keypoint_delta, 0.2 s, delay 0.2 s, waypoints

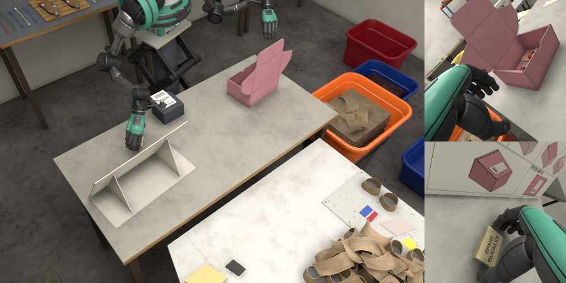R -328 1326 1136, -18 98 0, -4 0 -100, 81, tips 15 -1 124, 21 95 125, 4 95 125, -12 95 121, -27 96 106. L 291 1178 1746, 2 94 -34, -5 34 94, 52, tips 15 -13 124, 21 -80 126, 4 -80 125, -12 -81 121, -27 -82 109. Base. Camera 1341, 1 76 65, 100 -1 0

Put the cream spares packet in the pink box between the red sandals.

R499502499500499491501500514t500506500i500495500m500494500r500494500l500498501 L500500499500502505500499496t500500500i500500500m500500500r500500500l500500500 B500500500
